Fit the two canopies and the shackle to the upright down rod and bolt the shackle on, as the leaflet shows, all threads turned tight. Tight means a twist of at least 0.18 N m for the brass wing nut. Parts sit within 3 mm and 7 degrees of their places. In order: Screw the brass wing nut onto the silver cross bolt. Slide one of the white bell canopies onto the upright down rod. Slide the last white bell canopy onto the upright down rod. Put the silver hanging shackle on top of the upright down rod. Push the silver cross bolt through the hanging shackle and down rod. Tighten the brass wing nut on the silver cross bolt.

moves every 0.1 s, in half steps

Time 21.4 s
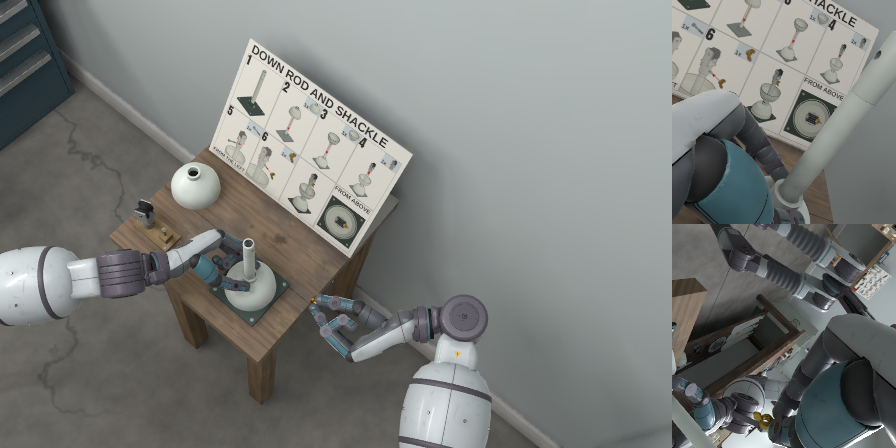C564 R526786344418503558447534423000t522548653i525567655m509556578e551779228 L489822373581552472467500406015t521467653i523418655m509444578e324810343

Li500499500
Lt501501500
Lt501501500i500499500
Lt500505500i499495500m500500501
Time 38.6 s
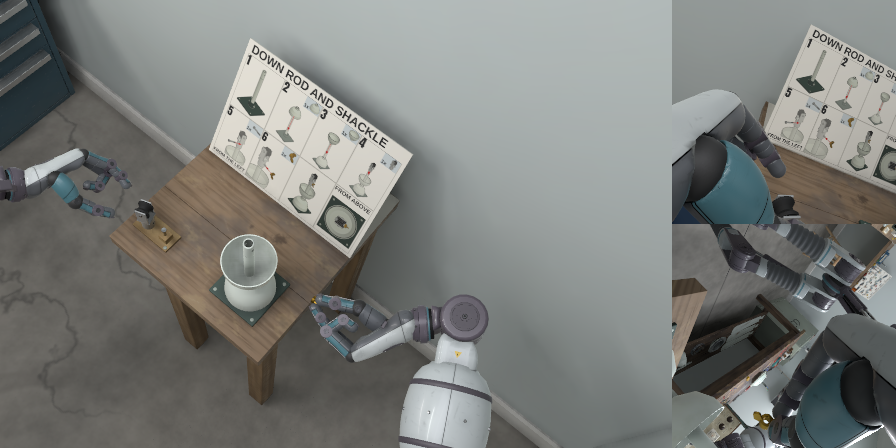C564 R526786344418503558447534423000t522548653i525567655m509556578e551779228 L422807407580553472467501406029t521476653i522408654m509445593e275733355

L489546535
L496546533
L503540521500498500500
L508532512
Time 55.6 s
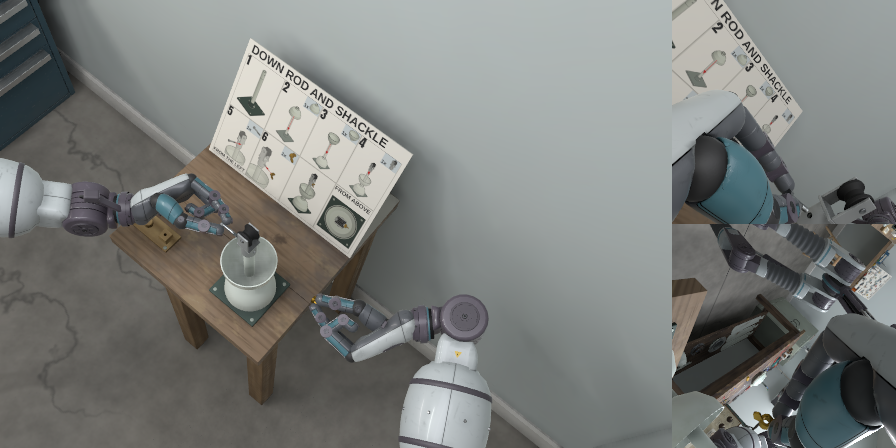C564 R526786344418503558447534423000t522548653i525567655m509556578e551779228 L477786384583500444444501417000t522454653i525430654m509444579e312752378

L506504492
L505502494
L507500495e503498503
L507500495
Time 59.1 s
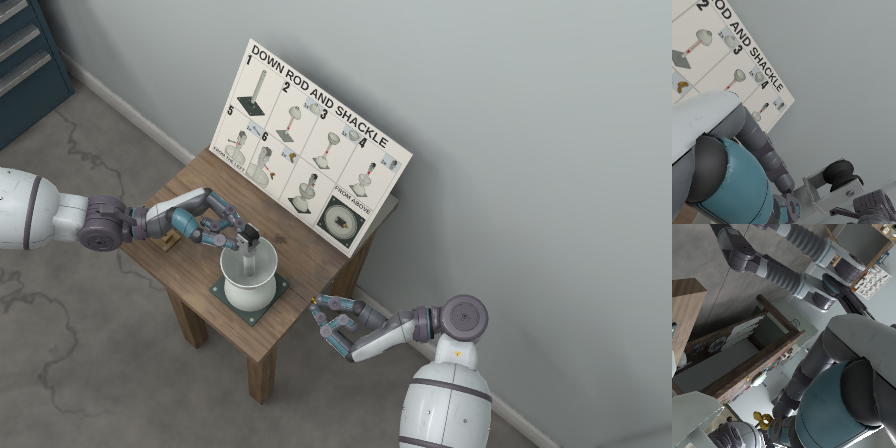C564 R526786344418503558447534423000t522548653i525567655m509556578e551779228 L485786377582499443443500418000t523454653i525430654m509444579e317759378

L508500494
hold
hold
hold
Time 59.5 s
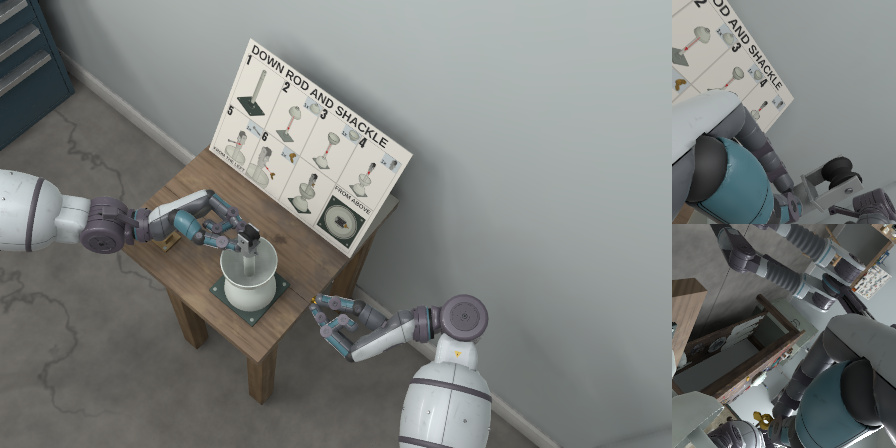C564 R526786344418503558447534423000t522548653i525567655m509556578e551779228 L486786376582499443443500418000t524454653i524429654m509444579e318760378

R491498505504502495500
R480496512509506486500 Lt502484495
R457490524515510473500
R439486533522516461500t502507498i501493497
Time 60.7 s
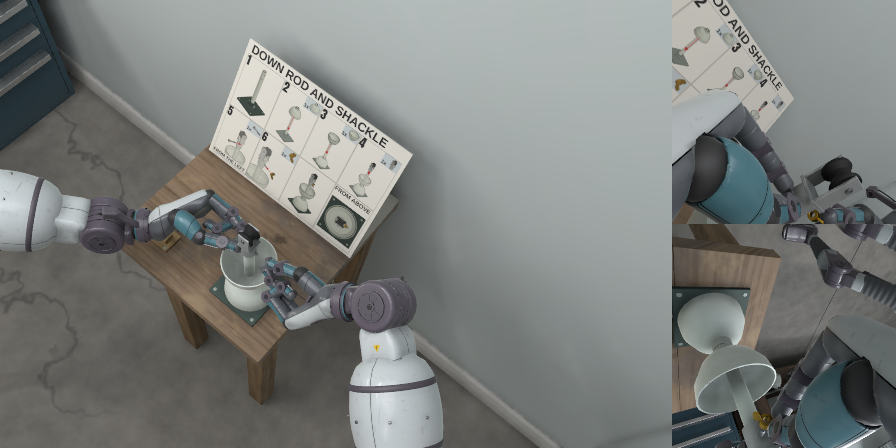C564 R502782360435519574459573445000t522549653i526566654m509556578e552778226 L486786376582499443443500418000t523454653i524429654m509444579e318760378

Rt501505499i499494498
Ri500494498 Lt501484494i502515494
hold
R497500503t502506498
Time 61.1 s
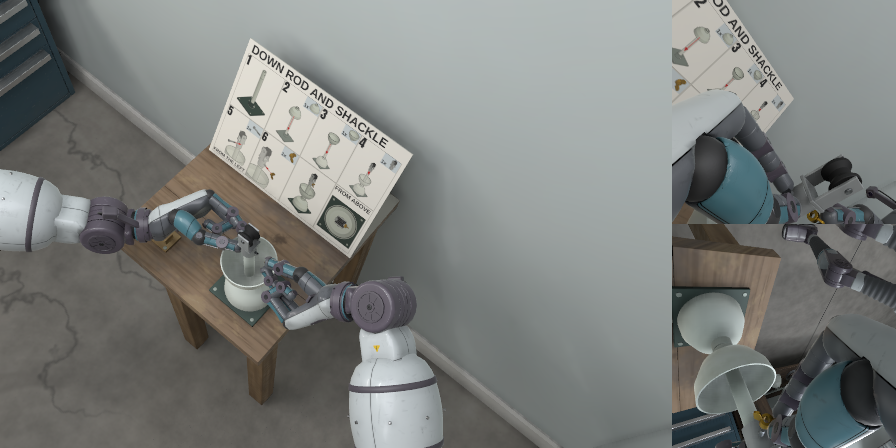C564 R502782360435519574459573445000t522548653i525567655m509556578e552778226 L486786376582499443443500418000t523454653i524429654m509444579e318760378

R493500505500500497500
R487500510498502496500
R483498512
R479500513497500497500
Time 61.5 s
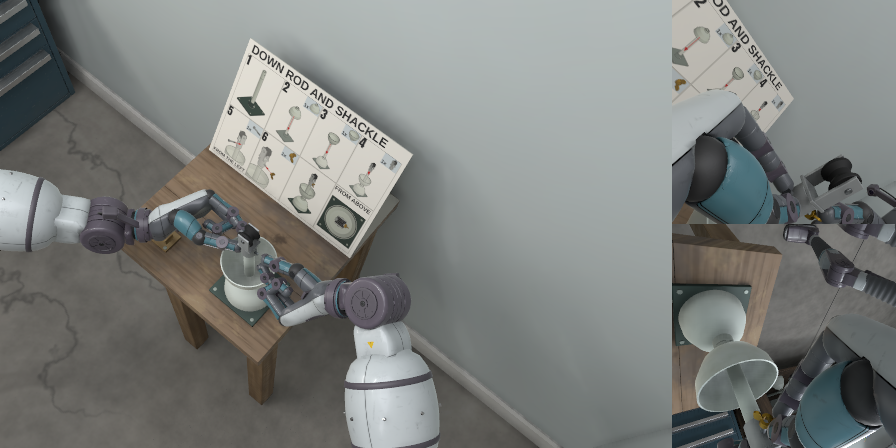C564 R500782362436521574460573445000t522548653i525567655m509556578e552777228 L486786376582499443443500418000t522454653i524429654m509444579e318760378

R481500513
R485500511
R491500508
R495498506487500510500
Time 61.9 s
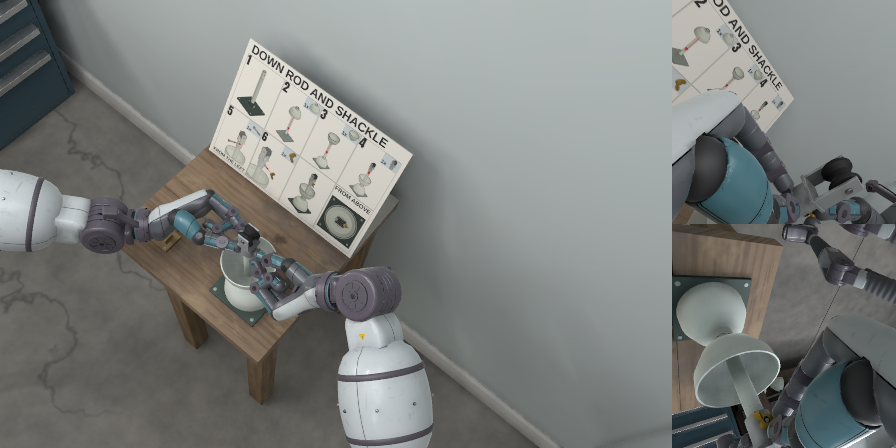C564 R497782364436522574461573444000t522548653i525567655m509556578e551778232 L486786376582499443443500418000t522454653i524429654m509444579e318760378

R501494508463500529500
R505490512445500545500t502507498i501492497
R508492515437500551500t502509498i501490497
R508492515437500551500t502510497i502489496
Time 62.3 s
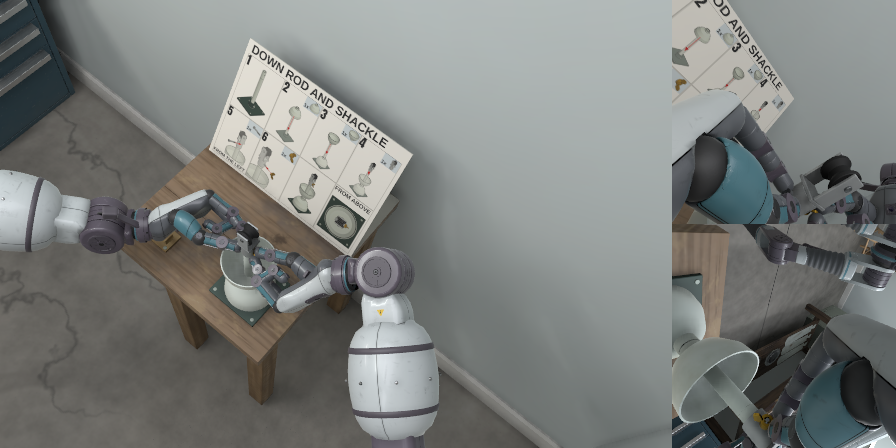C564 R498781365430527566445539426000t522549653i525567655m509556578e549777242 L486786376582499443443500418000t523454653i524429654m509444579e318760378

R510496513435498553500t502511496i502487495
R508496515437498554500t503512496i503485494
R510500516437500554500t503513495
R511502515437500551500
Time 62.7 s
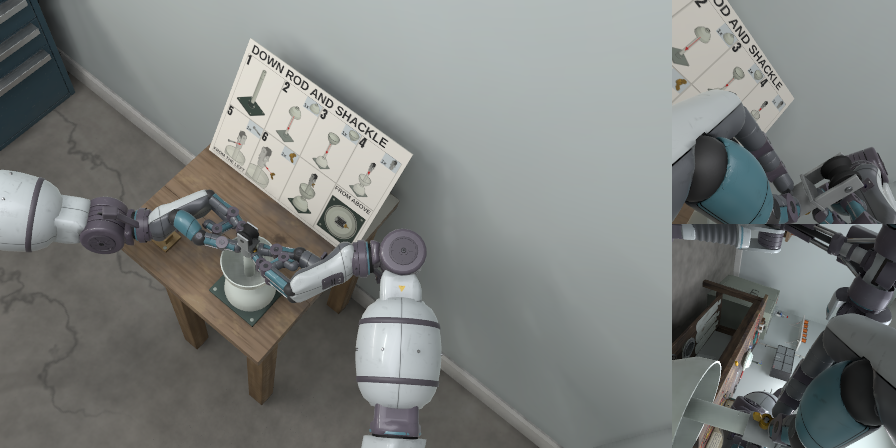C564 R499780366421527555441490420000t522550653i525567655m509556578e544779253 L485786376582499443443500418000t523454653i524429654m509444579e318760378

R510504513437500551500t502513496
R508504512450500542500
R505504507475500524500
R502500501494500508500
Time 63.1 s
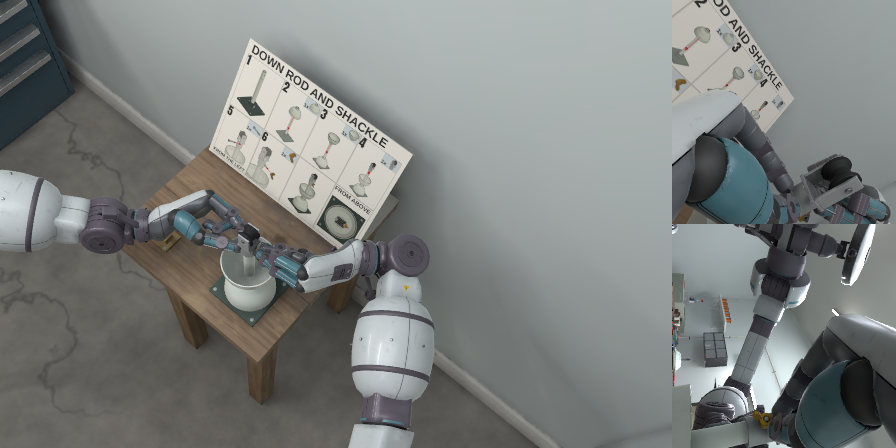C564 R500781368413520545452444433000t523550653i526567655m509556578e539783257 L485786376582499443443500418000t523454653i524429654m509444579e318760378

hold
R502500501
Rt502510497i501489496
Rt500503499i500496499
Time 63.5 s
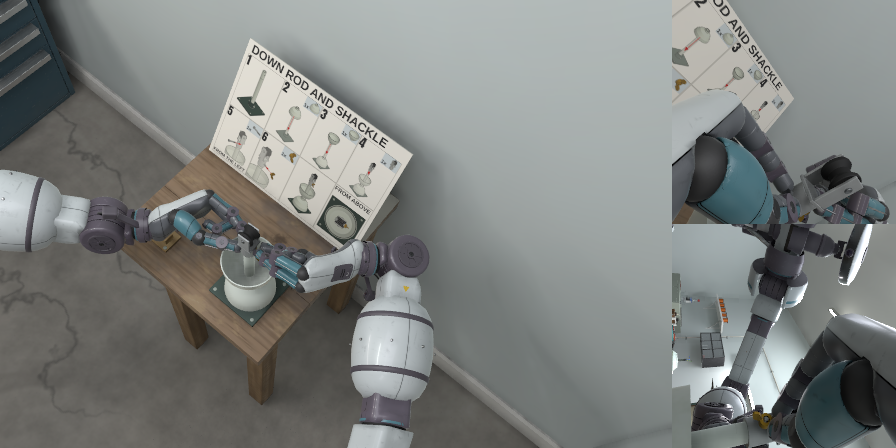C564 R500781368413520545452443433000t523550653i526567655m509556578e539783257 L485786376582499443443500418000t522454653i524429654m509444579e318760378

Rt500499500i500501500
hold
Rt500499500
Rt500499500i500500499
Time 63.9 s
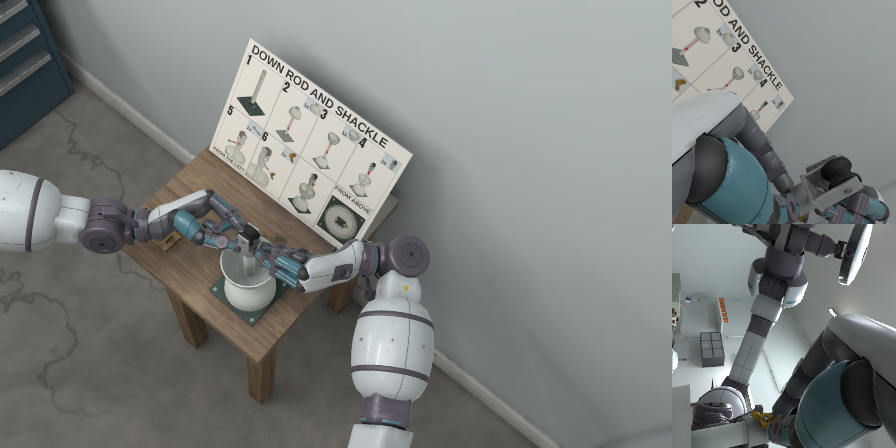C564 R500781368413520546452443433000t523548653i526569655m509556578e539783257 L485786376582499443443500418000t522454653i524429654m509444579e318760378

Rt500497500i500502500
Rt500495500i499505500m500499504
Rt499495500i498506500m500499507
Ri498503500m500500507
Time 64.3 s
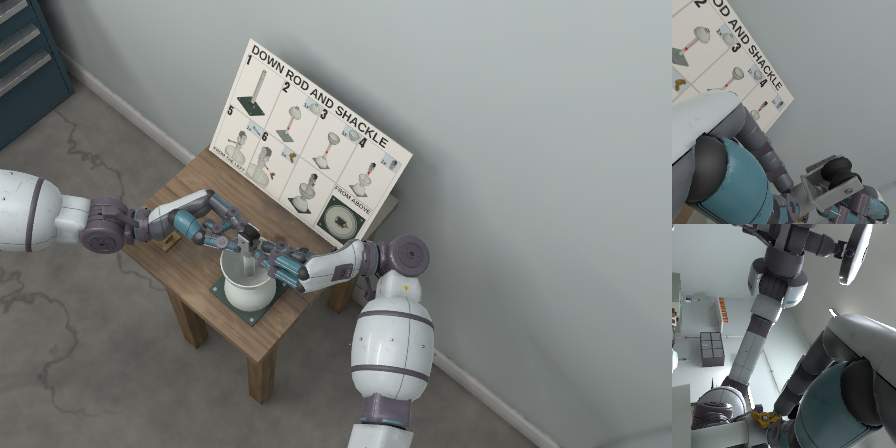C564 R500781368413520546452443433001t522544653i525574655m509555582e539783257 L486786376582499443443500418000t522454653i524429654m509444579e318760378

Rm500501505
R506500492m500500503
R513500487505500497500m500500503
R517500486524498484500m500500503
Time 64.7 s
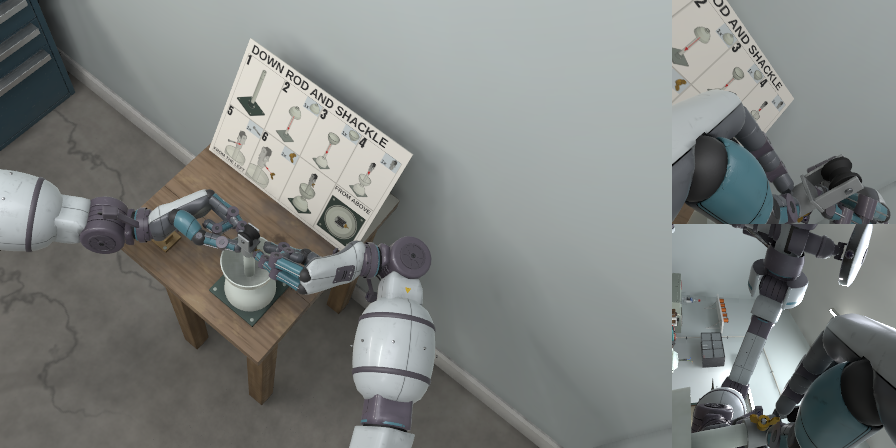C564 R501781367413520546452444432003t522542653i524575655m509556588e540783256 L486786376582499443443500418000t522454653i524429654m509444579e318760378

R514502486547494469500m500500503
R506502489570490454500
R501504493582488446500m500500502
R499502494588488441500m500499502
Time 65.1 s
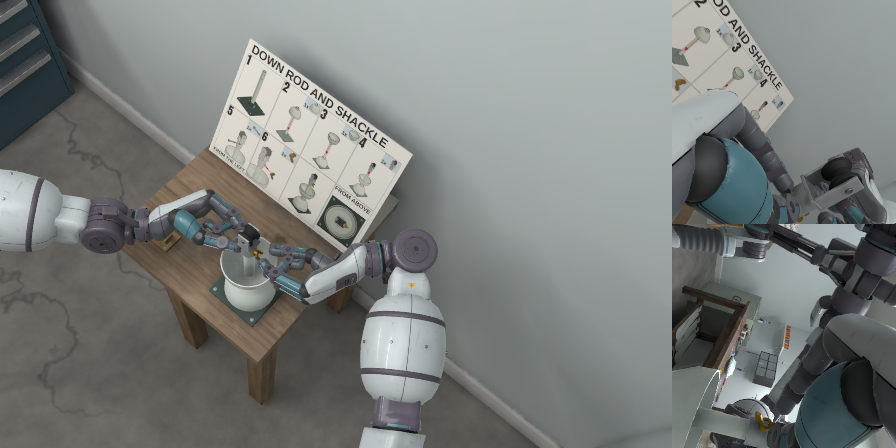C564 R503781365416522550447484417003t522542653i524575655m509555591e543779255 L486786376582499443443500418000t522454653i524429654m509444579e318760378

R499504492588490438500
R499504492588490438500
R499506492588490438500 Lt501484494i503515495
R499506494588490441500
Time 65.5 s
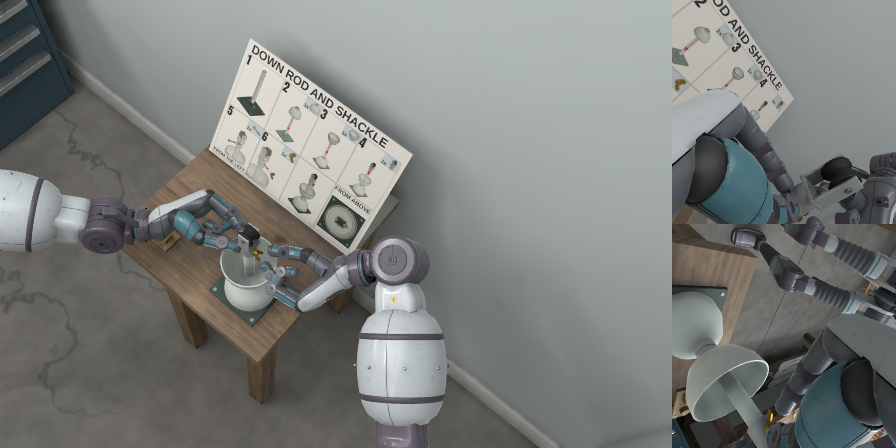C564 R503783365422523559466563430002t522542653i524575655m509555593e549777243 L486786376582499443443500418000t522454653i524429654m509444579e318760378

R499506494588490441500
R498508493588490441500
R498508493591490440500
R498508493591490440500
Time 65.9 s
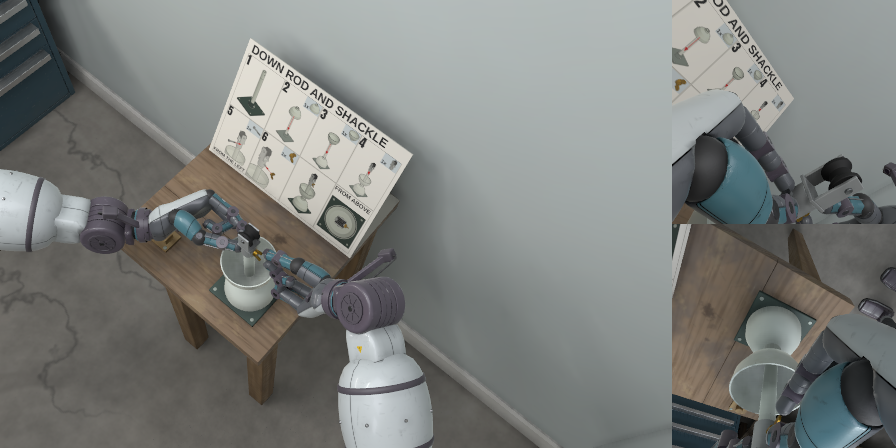C564 R503784364425516565505598482002t522542653i524575655m509555593e551781225 L486786376582499443443500418000t521453652i525429654m509444579e318760378

R499508494588492443500
R498506496574494455500
R497506497555496468500
R487502510531500481500 Lt504485495
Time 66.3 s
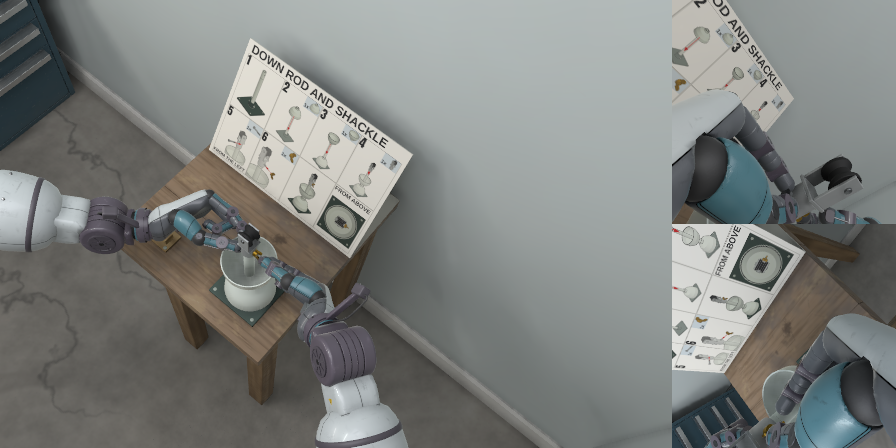C564 R503784363425508566538587532002t521542653i524575655m509555593e547787208 L486786376582499443443500418000t520453652i525429654m509444579e318760378

R475504521506502499500
R478502521467502530500
R491502511433502556500
R502498504413500571500
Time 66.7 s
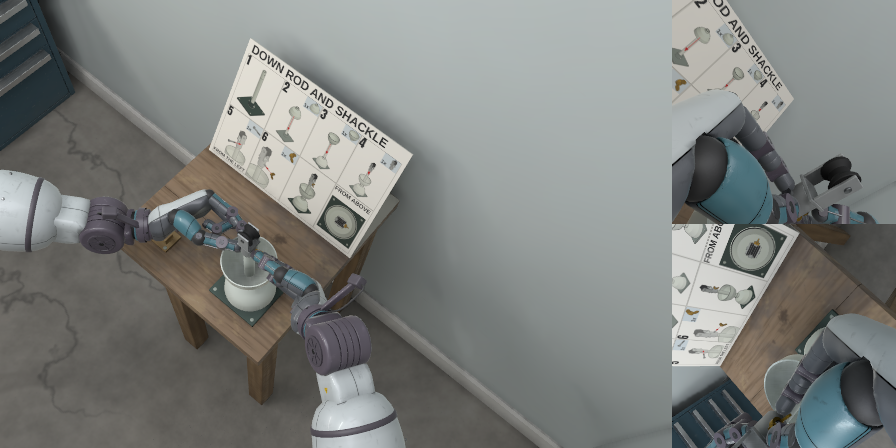C564 R499785366425507565524596517003t520542653i524575655m509555593e547787216 L485786376582499443443500418000t522453652i525429654m509444579e318760378

R503498503407498574500t501500500
R502498504407498574500
R500498503407498574500t502500500
R500498503407496574500i500499500
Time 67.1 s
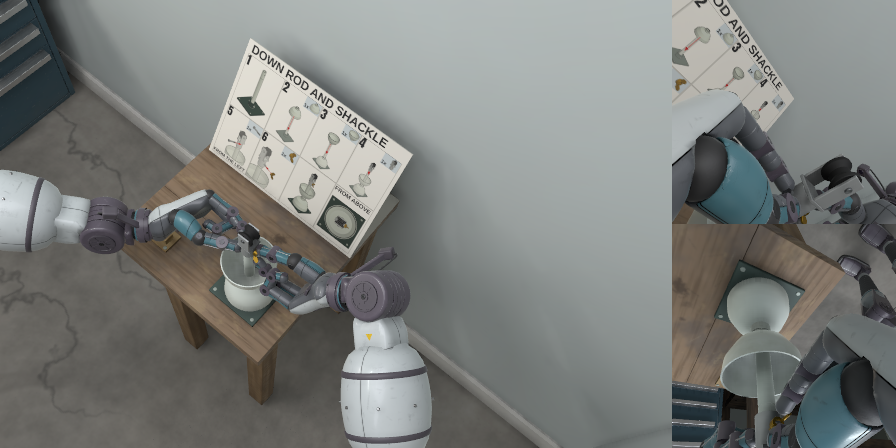C564 R499785366421507561474586457003t520541653i524575655m509555593e547783234 L486786376582499443443500418000t523453652i525429654m509444579e318760378

R502498504409496575500
R502500504409498575500
R500504503409498575500
R502502501409498575500t502501500
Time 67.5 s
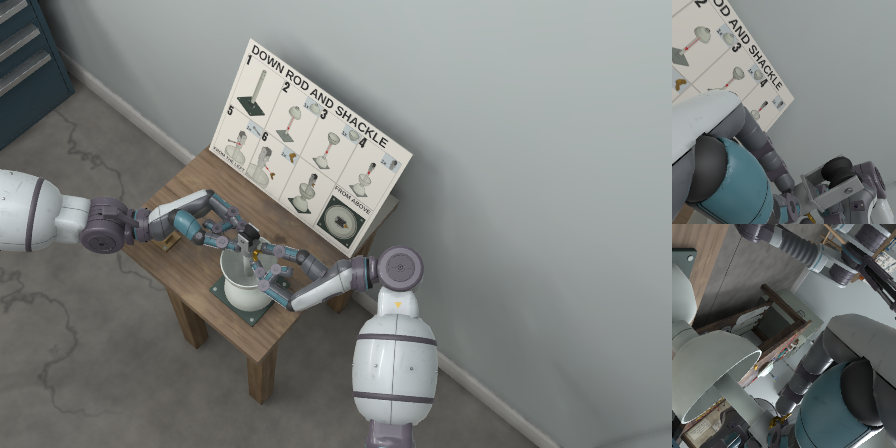C564 R499784366419503558444523420003t521541653i524575655m509555593e542785248 L486786376582499443443500418000t523453652i525429654m509444579e318760378

R500502503409498575500
R500504503408498577500
R500504503409500578500i500499499
R503504500411502577500
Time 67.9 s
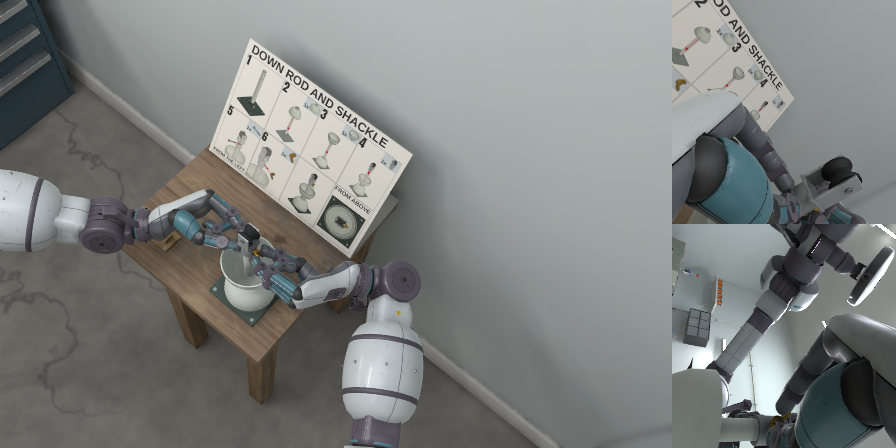C564 R499785367419497558453445431003t522542653i524575655m509555593e535794249 L486786376582499443443500418000t523454652i525429654m509444579e318760378

R501502498411502577500
R501502498409502578500i500498500
R501502498409502578500
R503502497409502578500t500504499e492534387
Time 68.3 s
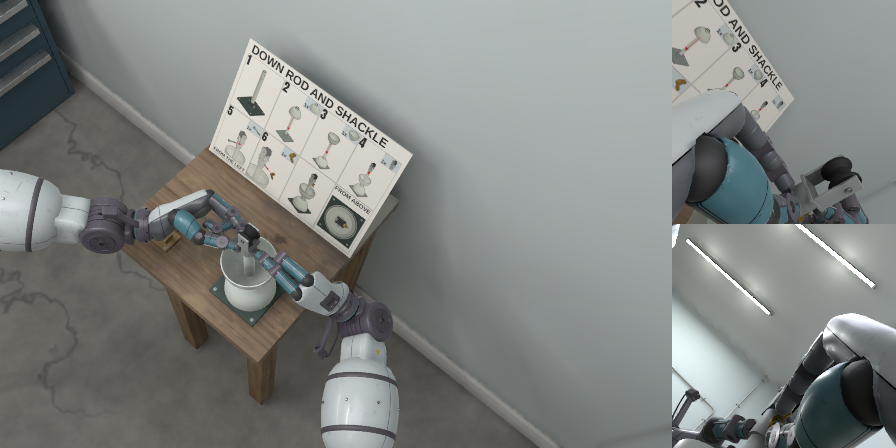C564 R499785367421494561493402482002t522542653i524574655m509555593e531803233 L486786376582499443443500418000t523454652i525429654m509444579e318760378

R503502497416502573500t500507498i501496498m500500497
R503504497444502549500m500499496
R501502498t501504499i500499499m500500496
Rt501506499i500497500m500500496
